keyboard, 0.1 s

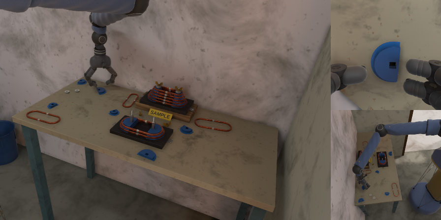R -300 659 1337, 0 100 1, -91 0 -40, 49, tips 0 -36 159, 15 35 160, -15 35 161. Base. Camera 702, 4 51 86, 100 -9 0

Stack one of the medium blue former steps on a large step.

> f7
